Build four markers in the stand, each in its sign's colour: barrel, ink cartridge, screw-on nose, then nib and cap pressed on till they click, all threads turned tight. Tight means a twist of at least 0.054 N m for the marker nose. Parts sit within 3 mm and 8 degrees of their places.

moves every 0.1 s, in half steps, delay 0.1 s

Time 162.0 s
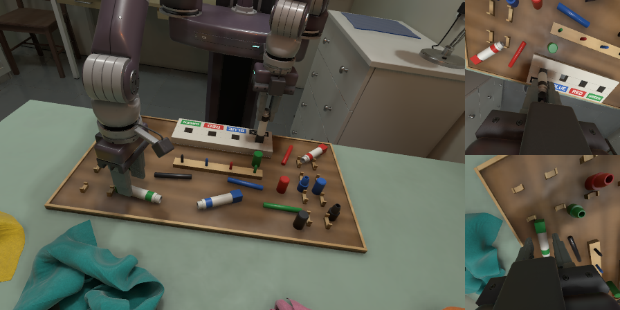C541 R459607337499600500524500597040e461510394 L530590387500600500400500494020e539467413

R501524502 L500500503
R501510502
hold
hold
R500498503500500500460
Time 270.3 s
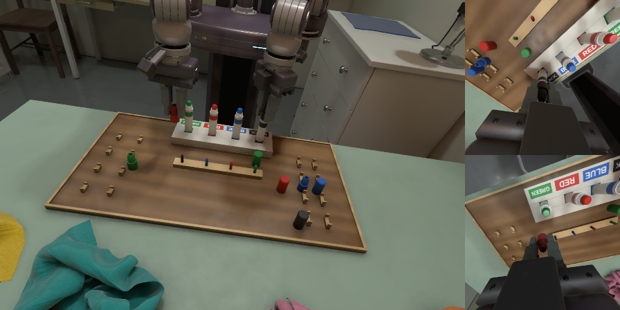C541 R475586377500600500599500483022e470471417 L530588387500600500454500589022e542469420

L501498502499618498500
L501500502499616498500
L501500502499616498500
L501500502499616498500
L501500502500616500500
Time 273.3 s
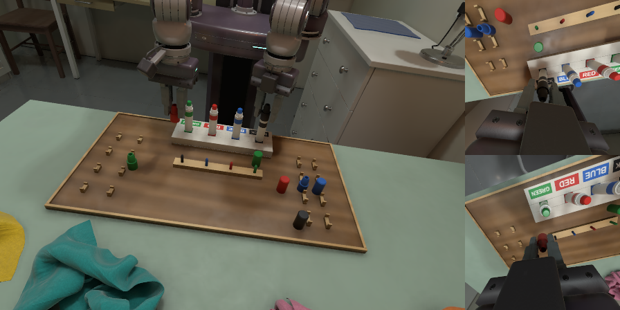C541 R475586377500600500599500483022e470471417 L530588387501600500406500534032e542470420

L501498502500386500500
L501498502500386500500
L500498503500386500500
L500498503500386500500
L501498502498386501500
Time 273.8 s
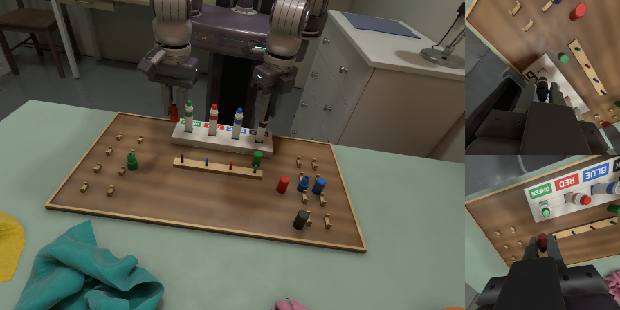C541 R475586377500600500599500483022e470471417 L531588387501600500426501432032e542470420

L501500502498388501500
L500500503500406500500
L498498501500430500484
L498498501500460500500
L501498502500490500500
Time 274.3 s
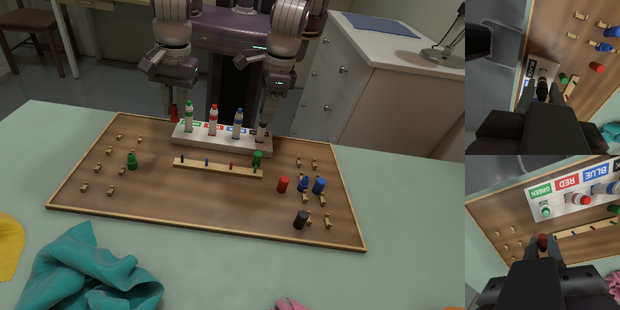C541 R475586377500600500599500483022e470471417 L531588387500600500510500400027e542470420

L501498502500528500500
L500498503500564500500
L500498503500588500500
L501500502500602500490
L501500502500608500500
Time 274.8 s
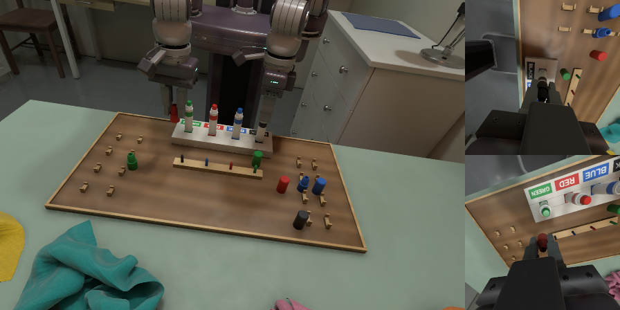C541 R475586377500600500599500483022e470471417 L530588387500600500474500403022e542470420

L500498503500608500500
L500498503500608500500
L501498502500610500500
L501498502500610497500
L501500502500608497500
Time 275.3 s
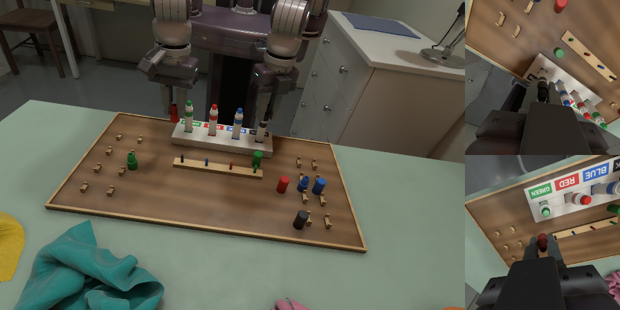C541 R475586377500600500599500483022e470471417 L530588387499600500404499473022e542470420

L502500503500608500500
L502498503500608500500
L501498502499608498500
L501498502500610497500
L501500502500610497500
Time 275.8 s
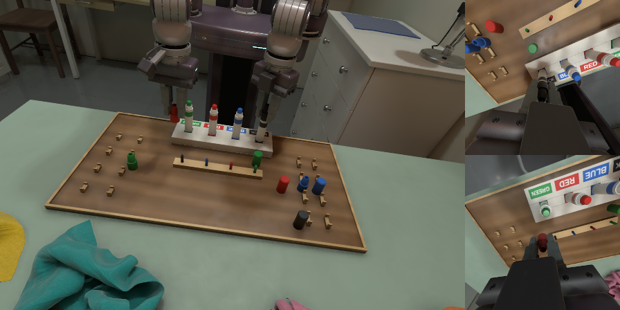C541 R475586377500600500599500483022e470471417 L530589387499600500428499569022e542470420

L501500502499608498500
L501498502499608498500
L501498502499608498500
L501500502499608498500
L503500500499610498500
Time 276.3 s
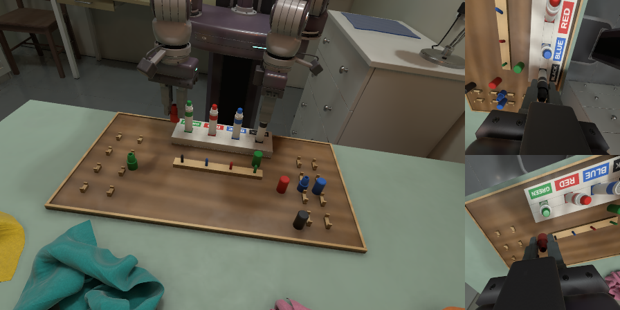C541 R475586377500600500599500483022e470471417 L530589387500600500523500597022e542470419

L503498500499610498500
L501498502500606500500
L501500502500592500500
L502500503500576500500
L501500504500560500500
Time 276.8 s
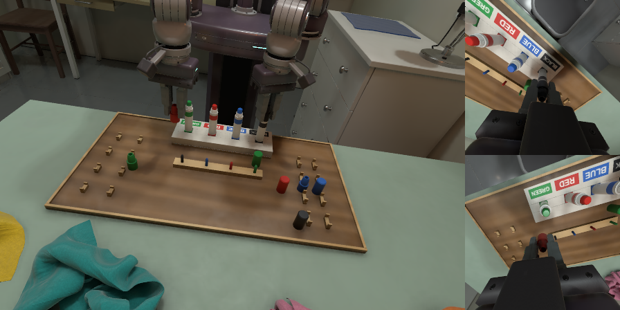C541 R475586377500600500599500483022e470471417 L530589387500600500594500535022e542470419

L501498504500546500500
L501498502500532500500
L501498502500520500500
L501498502499512498500
hold
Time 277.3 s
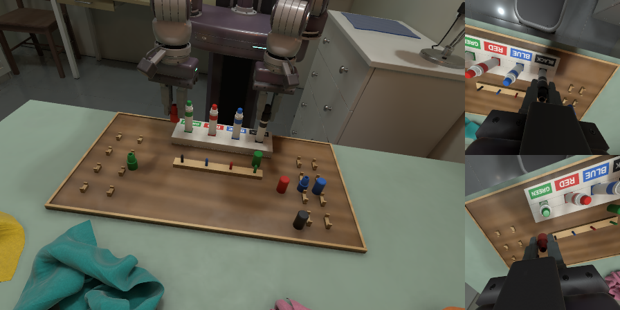C541 R475586377500600500599500483022e470471417 L530589387500600500600500497022e542470419

hold
hold
hold
L501498502502502499515
hold
hold
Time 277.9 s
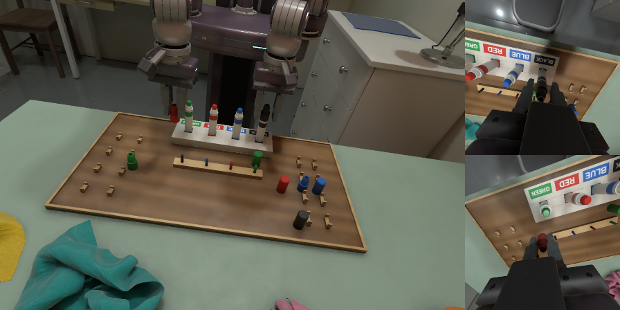C541 R475586377500600500599500483022e470471417 L531589387500600500600500495037e542470419

hold
R509496505500498500500 L500486503
R525488513500496500500 L500464503
R544478524507488502500 L503444498498490501500
R564472536518476504500 L508434491498474501500
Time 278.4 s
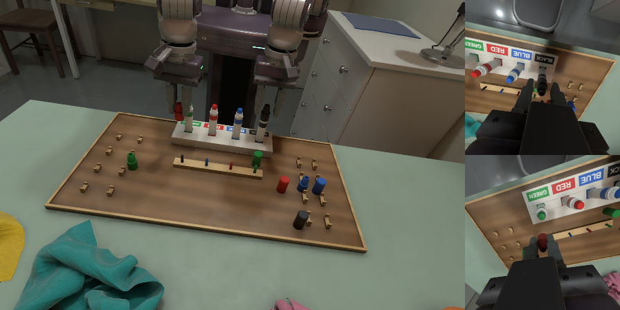C541 R479584379500600500599500486022e471470418 L530583387500600500600500496037e542468422

R569470540525468506500 L518448481500448500492
R561472536527466505500 L527478466502420499500
R544478527524472504500 L531504455502400499500
R526486517517482502500 L531518455500394500500
R514492512508490501500 L529526459500394500500
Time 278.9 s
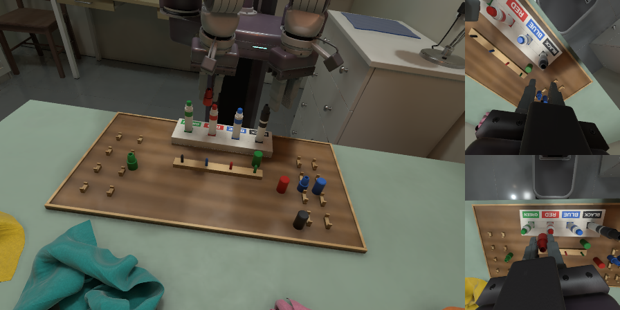C541 R494578387492598519599506513022e482470420 L537576378500600500580500560029e547464423

R506496508503496500500 L529530462499392498500
L529532462499392498500
L527532463497392500500
L526532462497392500500
L526532462499394498500
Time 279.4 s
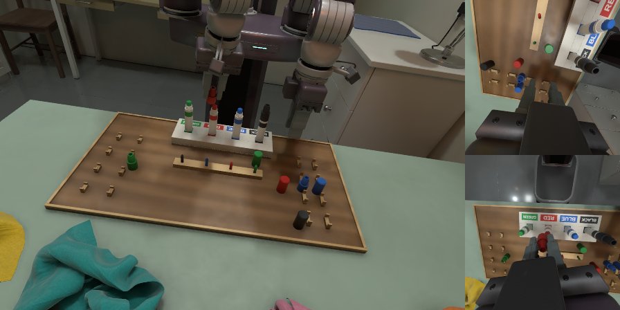C541 R495577388491597522599505516022e483470420 L545585367500600500490500599029e550472412

L527532463499394498500
L529534462499392498500
L527532463498394501500
L527532463497396500500
L522526470499410498500
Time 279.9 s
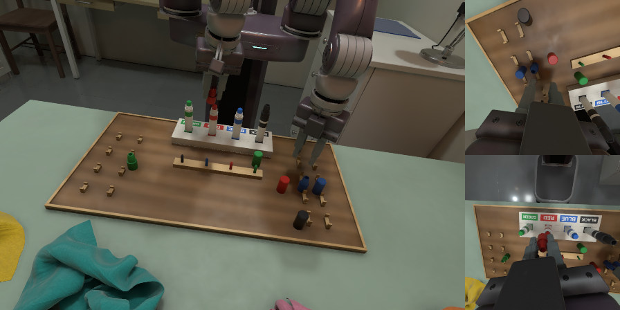C541 R495577388491597522599505516022e483470420 L553595357500600501410500544029e554482402

L517518479499436498500
L509508488497462500500
hold
L500498503500498500500
hold
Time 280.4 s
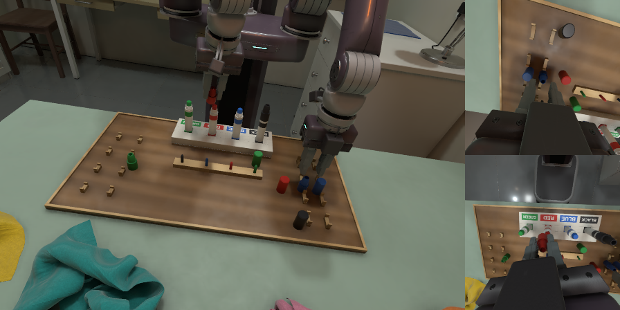C541 R495577388491597522599505516022e483470420 L556599352500600500400500502029e556488398

hold
hold
hold
hold
R497498502 L497498502
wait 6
R509502505 L500514503
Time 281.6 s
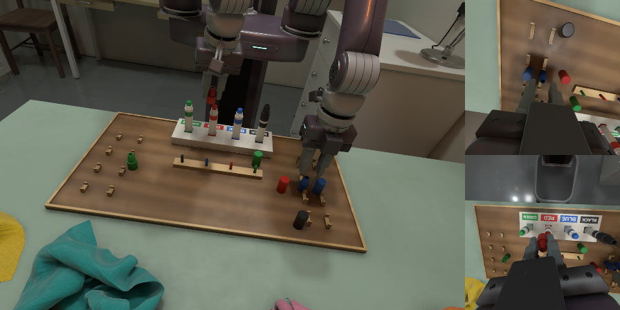C541 R495577388491597522599505516022e483470420 L556599352500600500400500503029e556488398

R519508508 L498532501498498501500
R514514504 L498540501
R506518501 L498540501
R500518500 L498534501
R500512500 L498522501
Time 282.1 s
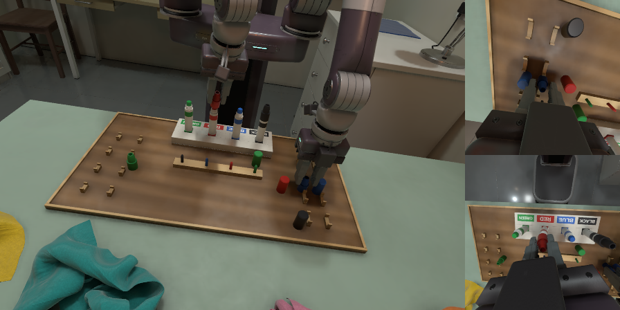C541 R498581388491597522599506516022e485472419 L556608352500600500400500502029e556494395

R500506500 L500510503
R500504503
R498502507
R495500509
R496502508496500498500
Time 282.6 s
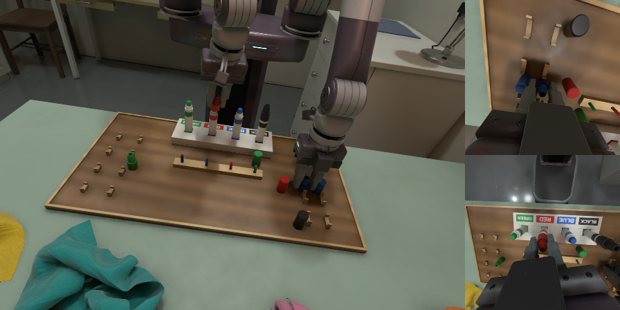C541 R498583389491597521599505516022e486473418 L556611353500600500400500502029e556496394

R498504507489500496500
R498504504474500490500
R498504504463500486500
R498502504473500488500
hold
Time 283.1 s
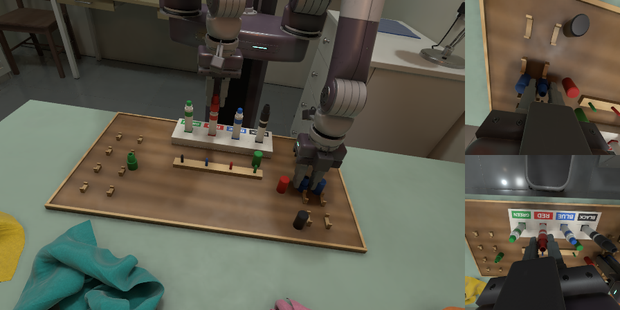C541 R498583390499600502599501515022e484468423 L556611353500600500400500502029e556496394

hold
R500502500
hold
hold
L498498501500500500472
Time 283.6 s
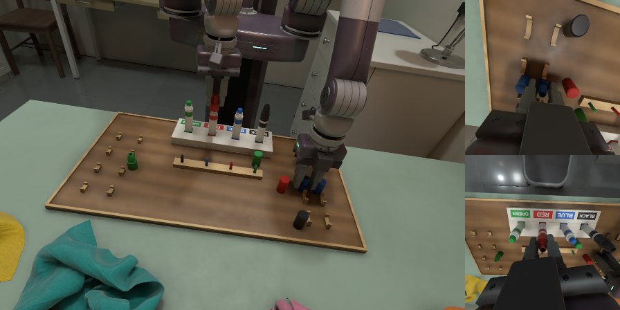C541 R498583390500600500599500515021e483467425 L556611353500600500400500502029e556496394

hold
hold
hold
R500502503500518500500
R500502503500550500500
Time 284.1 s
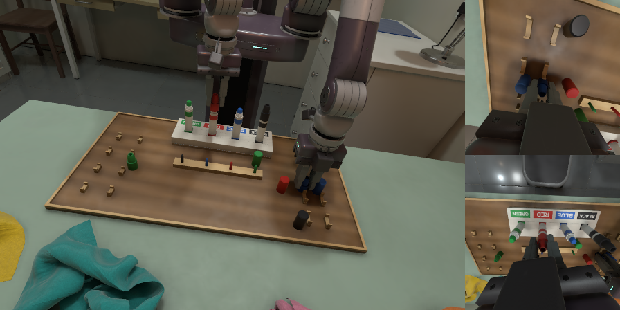C541 R498583390500600500599500513021e483467425 L556611352500600500400500502022e556496394

R501502502500580500500
R501502502500602500500
R501502502500612500500
R501502502500616500500
R500502500500616500500
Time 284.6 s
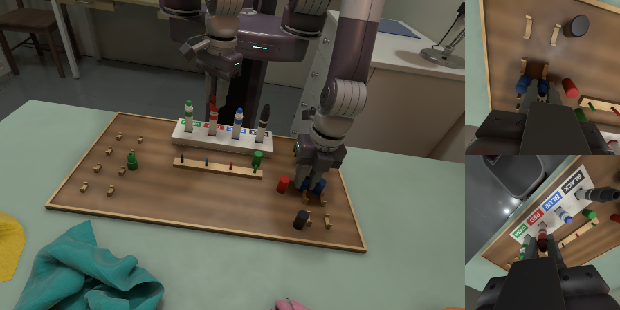C541 R498584390500600500575500434021e483467425 L556611352500600500400500502022e556496394

R500502500500616500500
R500502500500616500500
R498502501500616500500
R498502501500616500500
R498502501500616500500
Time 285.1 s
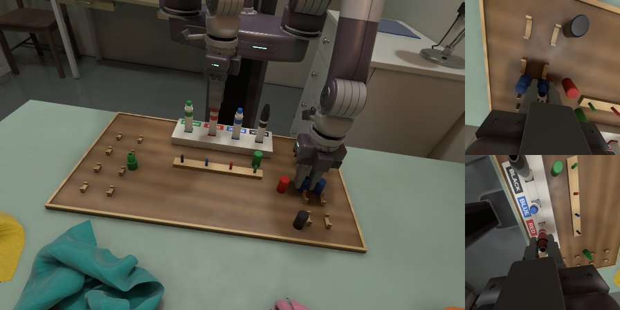C541 R498584389500600499475499403021e483467425 L556611352500600500400500502022e556496394

R498502501501616502500
R498502501500614500500
R498502501500614500500
R496502501502616499500
R496502501502616499500
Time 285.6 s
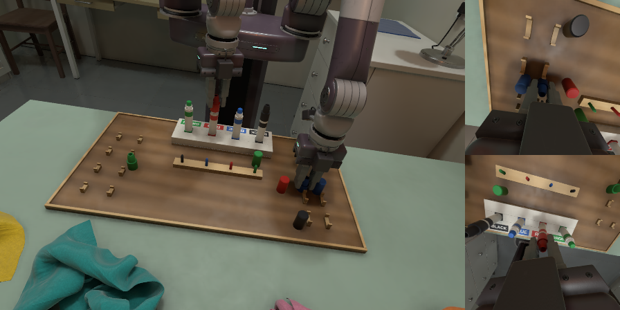C541 R498584389499600499403499477021e484468425 L556611352500600500400500502022e556496394

R497502502500616500500
R498502504500616500500
R498502504500616500500
R497502502500616500500
R497502502500616500500
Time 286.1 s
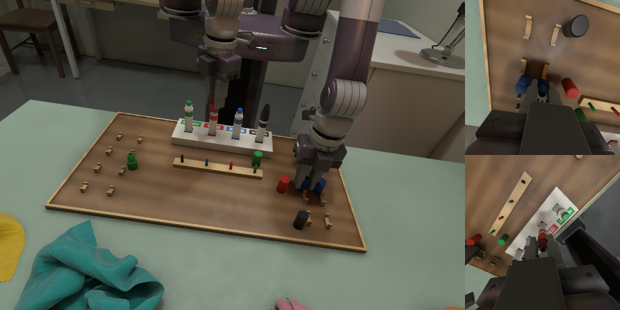C541 R497584389499600500435500576021e483468425 L556611352500600500400500502022e556496394

R498502504500616500500
R498502504500616500500
R498502504500616500500
R498502504500616500500
R498502504498604501500
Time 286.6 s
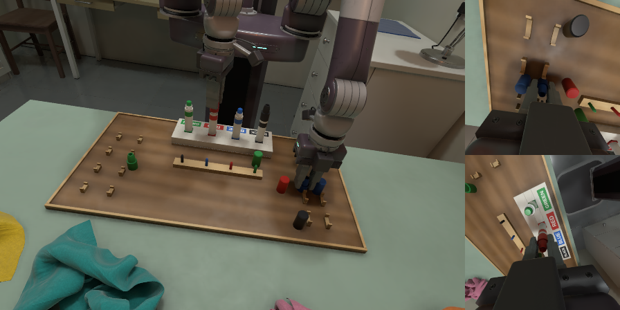C541 R497584389500600500538500592021e483468425 L556611352500600500400500502022e556496394

R500502503498584501500
R500502503500554500500
R500502503500524500500
hold
hold
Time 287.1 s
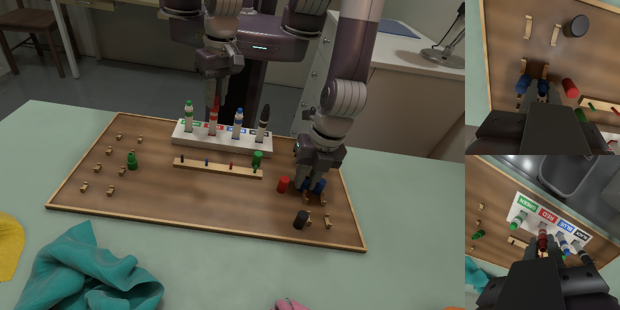C541 R497584390500600500580500560021e483468425 L556611352500600500400500502022e556496394

R498502501500502500511 L498472501
R498502501500498500500 L498448501500494500500
R498504501500472500500 L497444505500464500500
R498502501500440500500 L493452511501432502500
R498502501500414500500 L489466511501408502500
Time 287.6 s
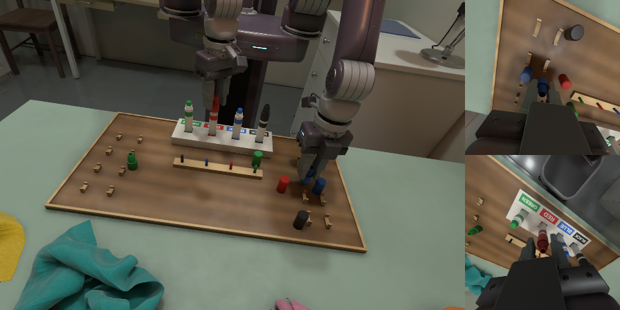C541 R497585389500600500571500571032e483468425 L555601353500600499402500483022e556490397

R500504500500398500500 L486478514502394499500
R500504500500394500500 L484486515502388499500
R501504502500394500500 L481488515500386500500
R500504503500392500500 L482488516498386501500
R500504503500392500500 L482490519501388502500
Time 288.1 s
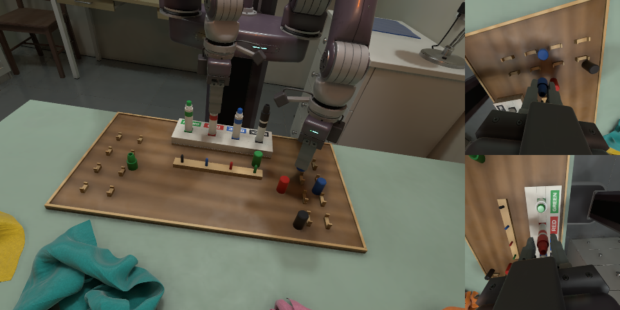C541 R498586389500600500482500598032e483469424 L551596356500600500464500407022e553485400

R500502503500392500500 L481492518501388502500
R501502502500392500500 L481494518500386500500
R500500500500394500500 L481494518500386500500
R498500501500394500500 L481494518500390500500
R498498501500392500500 L484494515500408500500
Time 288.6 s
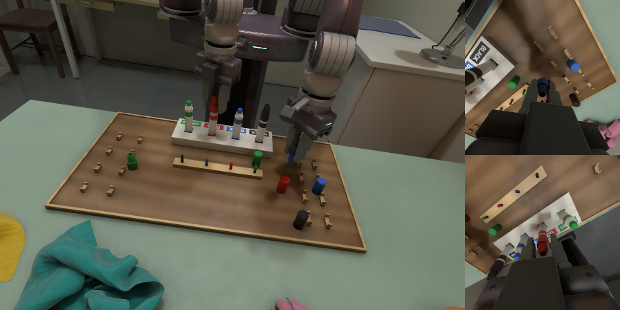C541 R498587389500600499406500535032e484470424 L546595361500600500565500424022e551482403

R500498503501392502500 L489496511500430500500
R500498503501394502500 L493498508501462502500
R500500503500394500500 L498498504501488502500
R498500501500392500500 L500498503500498500500
R498498501500392500500
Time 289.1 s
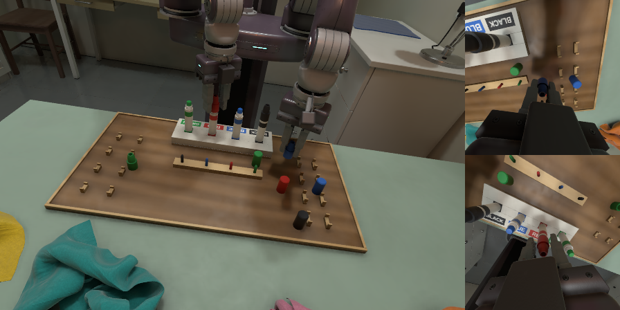C541 R498587389500600500421500438032e484470424 L544594362499600500591501458022e549481404

R500498503500392500500
R500498503500394500500
R500498503500394500500
R498498501500396500500
R498500501500412500500
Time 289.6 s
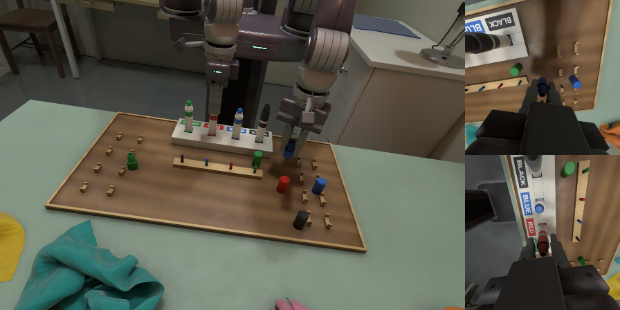C541 R498587389500600500512500401032e483470424 L544594363500600500591501458022e549480404

R500500503500436500500
R500498503500466500500
R500498503500488500500
hold
hold
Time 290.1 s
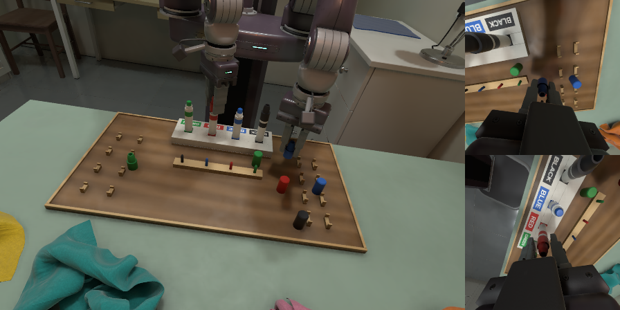C541 R498587389500600500551500414032e483470424 L544594363500600500591501458022e549480404

R498498501500500500484
R498498501500502500500
R500498500498532501500
R501498502498568501500
R500498503499594498500
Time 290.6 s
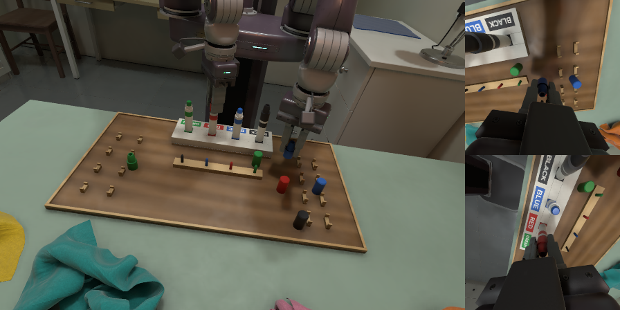C541 R498587389499600500535500406022e484470424 L544594363500600500591501458022e549480404

R498498501499608498500
R498498501500614500490
R498500501500616500500
R500500503500616500500
R500498503500616500500
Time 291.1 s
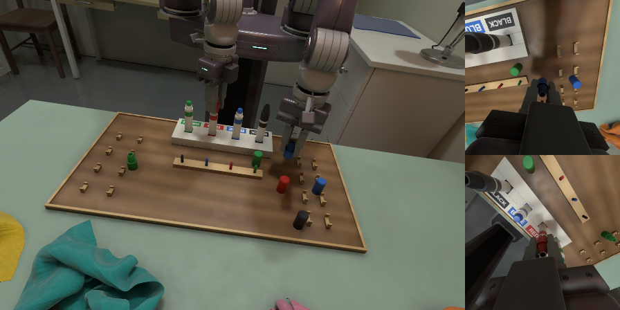C541 R498587389500600500436500423022e483470424 L544594363500600500591501458022e549480404

R498498501498616501500
R498500501500618500500
R500500503500618500500
R500498503500616500500e502498493 Le501502502
R500500503500616500500
